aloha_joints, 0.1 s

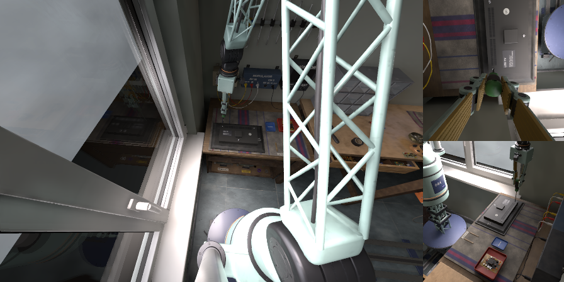R joints -16 39 112 0 29 116, 714 195 241, 0 0 -100, -98 19 0, 31. Torso joints 211. Camera 50 217 882, 54 5 -84, 9 -100 0
[-0.276, 0.684, 1.952, 0.008, 0.509, 2.032, 0.17, 0.211]

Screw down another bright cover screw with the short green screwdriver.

[-0.276, 0.678, 1.949, 0.007, 0.518, 1.885, 0.00, 0.211]
